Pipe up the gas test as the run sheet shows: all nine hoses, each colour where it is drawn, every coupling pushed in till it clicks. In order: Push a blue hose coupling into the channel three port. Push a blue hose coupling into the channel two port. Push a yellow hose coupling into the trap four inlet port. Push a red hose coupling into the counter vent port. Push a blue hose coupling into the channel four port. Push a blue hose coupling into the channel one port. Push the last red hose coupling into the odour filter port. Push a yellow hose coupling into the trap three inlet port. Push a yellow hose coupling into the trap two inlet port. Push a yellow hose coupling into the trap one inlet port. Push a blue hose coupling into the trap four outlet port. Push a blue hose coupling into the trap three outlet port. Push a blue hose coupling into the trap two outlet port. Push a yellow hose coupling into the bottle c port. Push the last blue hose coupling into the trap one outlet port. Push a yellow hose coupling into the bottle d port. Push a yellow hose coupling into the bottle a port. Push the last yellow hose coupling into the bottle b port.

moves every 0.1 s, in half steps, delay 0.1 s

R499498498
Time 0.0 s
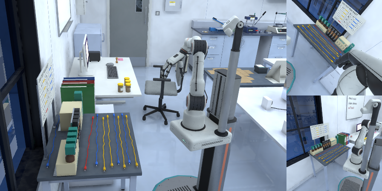C524 R575693789500600500407500464136t521485675i530648677m506649678r482650673l460647646e600612704

B504500497
B515498488
R497500495 B529496477
B542494468
B551493461
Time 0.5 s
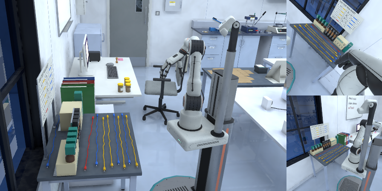C524 R572693788500600500405500469136t521484675i530648677m506649678r482650673l460647646e594612703

B556492457
B558491455
B556491456
B549492461
B538494470
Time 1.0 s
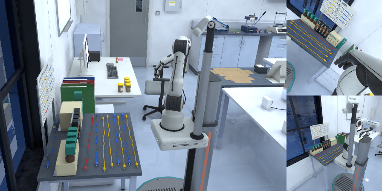C524 R559693788500600500401500484136t521484675i530648677m506649678r482650673l460647646e569612700

B526497480
B511499491
hold
hold
hold
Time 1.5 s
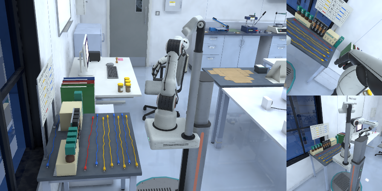C524 R556693788500600500401500489136t521484675i530648677m506649678r482650673l460647646e558612700

R496498498
hold
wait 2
R499502498
R499514498e500516500
R498532497e500534500
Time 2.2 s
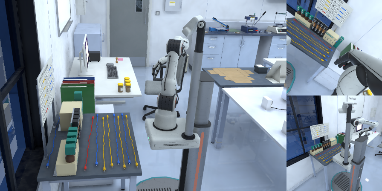C524 R556693788500600500401500489136t521484675i530648677m506649678r482650673l460647646e558612700

R498544497e500544500
R498550497e500544500
R499550498e501544502
R499542498e500542500
R499528498e499540498
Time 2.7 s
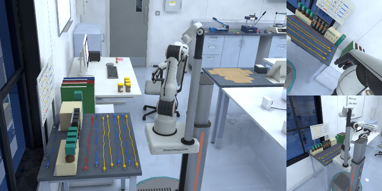C524 R556705788500600500401500489136t521484675i530648677m506649678r482650673l460647646e559623700

R498514497e499526498
hold
hold
hold
hold
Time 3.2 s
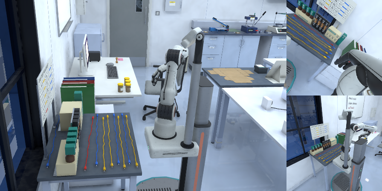C524 R556709788500600500401500489136t521484675i530648677m506649678r482650673l460647646e558628700

hold
Ri499500500m500493500r500499500
R499498498i496500500m500459494r500474501l501492504
Ri494500500m501425465r501432485l504456509
Ri493500499m503431440r503415443l509417484
Rm504464441r503446429l509423442
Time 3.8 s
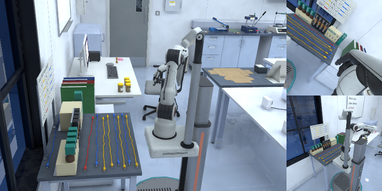C524 R556709788500600500401500489110t521484675i525648677m505582653r483592664l463612655e558628700

Rm502490467r502483446l505464438
Rm500498488l500497462
Rl500501491
R495500496t500502500i500499500r500500497l501500495
R481500489t500507501i500494500
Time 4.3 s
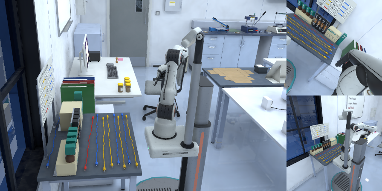C524 R556709788500600500401500489097t521484675i521643678m509562606r486557595l469555589e558628700

R463500479502500499500t500512501i500492500r500500499
R439500465503500498500t500515501i500492499
R420500454503500498500t500513500i500491499
R411500448506500498500t500512500i500490500
R407500446506500498500t500512500i500488500
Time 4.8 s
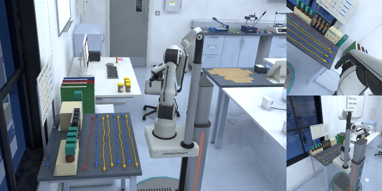C524 R542710781502600501401502489070t522504677i521628678m509562606r486557594l470555585e554625691

R405500445504500499500t500512500i500488500
R406500447504500499500t500510500i500489496
R407500448t500509495i500488486
R407500448504498502500t500509489i502488480
R407500446506498501500t500509485i502490485
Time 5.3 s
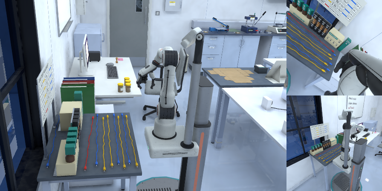C524 R519710768505600505401505489043t522520675i522608672m509562606r486557594l470555585e550623673

R407500441506500501500t500504491i502490493
R409502440506500501500t501505489i501490498
R411502441506500501500t502509493i501489500
R412502438t502511495i501495500
R413500435504498502500t501509499i500495500
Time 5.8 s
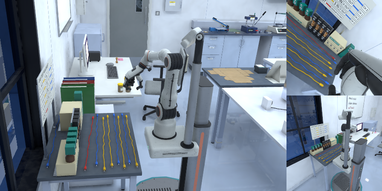C524 R492711752508599510401509489019t523535656i525589657m509562606r486557594l470555585e554624660

R416500433506498501500
R419502431506500501500t500507500i500497500
R418502429504500502500t500499499i500497499m500500499l500501499
R420502428504498502500t501506497i502490496m500500497r500501497l501501497
R424502428503498501500t500501500i500499500m500500501r501500500l501500500
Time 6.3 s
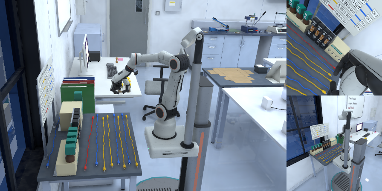C524 R469712734510598515401511489009t524543654i525585656m509561605r486557593l469556585e562625658

R425502422503498501500t500503500i500499500m500500501r500500501l501500500
R426502419504500502500t500501501i499505501m500501502l500500501
R429502420504500502500
R431502416503498501500
R434502417503498501500
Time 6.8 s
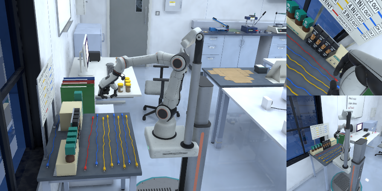C524 R449713713512597519402514489006t525547654i525586656m509562606r486557594l470556585e565625664

R436502415503498501500
R437504414503498501500
R441504412503500501500
R443502408503500501500
R446502406503498501500
